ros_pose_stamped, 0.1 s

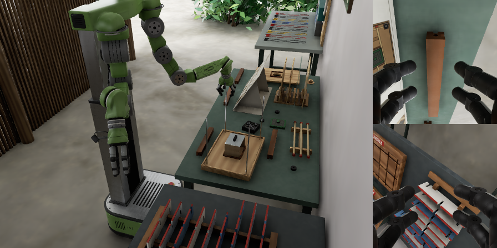R 328 -665 352, 27 -51 -82, -38 73 -57, 46, tips 18 -31 146, 18 31 147, -18 31 147, -18 -31 147. L 425 522 83, -2 31 -95, -100 -5 0, 45, tips 19 31 147, 18 -31 147, -18 -31 147, -18 31 147. Base. Camera 851 -1400 1085, -30 79 -54, 94 33 -4
right_pose: {position: {x: 0.3277, y: -0.6653, z: 0.3517}, orientation: {x: -0.230, y: 0.926, z: -0.291, w: 0.073}}
right_gripper: {position: 0.0460}
right_thumb: {thumb_x: 0.0184, thumb_y: -0.0312, thumb_z: 0.1465}
right_index: {index_x: 0.0184, index_y: 0.0308, index_z: 0.1466}
right_middle: {middle_x: -0.0184, middle_y: 0.0308, middle_z: 0.1466}
right_ring: {ring_x: -0.0184, ring_y: -0.0307, ring_z: 0.1468}
left_pose: {position: {x: 0.4250, y: 0.5218, z: 0.0830}, orientation: {x: -0.717, y: 0.680, z: 0.115, w: 0.106}}
left_gripper: {position: 0.0453}
left_thumb: {thumb_x: 0.0186, thumb_y: 0.0307, thumb_z: 0.1467}
left_index: {index_x: 0.0184, index_y: -0.0306, index_z: 0.1468}
left_middle: {middle_x: -0.0184, middle_y: -0.0308, middle_z: 0.1467}
left_ring: {ring_x: -0.0184, ring_y: 0.0308, ring_z: 0.1467}
base: {forward: 0.0000, left: 0.0000, turn_left: 0.000}

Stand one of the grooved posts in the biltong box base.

right_pose: {position: {x: 0.3278, y: -0.6652, z: 0.3518}, orientation: {x: -0.230, y: 0.926, z: -0.291, w: 0.073}}
right_gripper: {position: 0.0461}
right_index: {index_x: 0.0184, index_y: 0.0306, index_z: 0.1469}
right_middle: {middle_x: -0.0184, middle_y: 0.0306, middle_z: 0.1469}
right_ring: {ring_x: -0.0184, ring_y: -0.0310, ring_z: 0.1469}
left_pose: {position: {x: 0.4248, y: 0.5214, z: 0.0625}, orientation: {x: -0.717, y: 0.679, z: 0.116, w: 0.107}}
left_gripper: {position: 0.0452}
left_index: {index_x: 0.0184, index_y: -0.0309, index_z: 0.1469}
left_middle: {middle_x: -0.0184, middle_y: -0.0314, middle_z: 0.1468}
left_ring: {ring_x: -0.0184, ring_y: 0.0305, ring_z: 0.1464}
base: {forward: 0.0000, left: 0.0001, turn_left: 0.000}
